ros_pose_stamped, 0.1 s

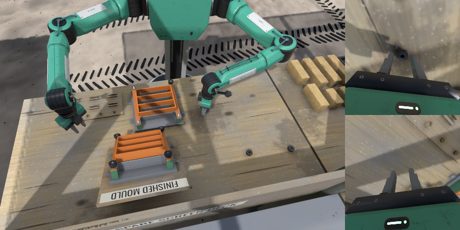R 720 -458 116, 0 0 -100, -83 56 0, 31. L 567 129 35, 0 0 -100, 96 -29 0, 44. Base. Camera 1188 -58 953, -54 2 -84, 1 100 1
right_pose: {position: {x: 0.7203, y: -0.4575, z: 0.1164}, orientation: {x: -0.467, y: 0.884, z: 0.001, w: 0.003}}
right_gripper: {position: 0.0309}
left_pose: {position: {x: 0.5666, y: 0.1291, z: 0.0349}, orientation: {x: 0.802, y: 0.597, z: 0.000, w: 0.000}}
left_gripper: {position: 0.0439}
base: {forward: 0.0000, left: 0.0000, turn_left: 0.000}

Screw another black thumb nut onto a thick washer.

right_pose: {position: {x: 0.7202, y: -0.4575, z: 0.1165}, orientation: {x: -0.466, y: 0.885, z: 0.001, w: 0.003}}
left_pose: {position: {x: 0.5664, y: 0.1290, z: 0.0217}, orientation: {x: 0.800, y: 0.600, z: 0.002, w: 0.001}}
base: {forward: -0.0001, left: 0.0000, turn_left: 0.000}
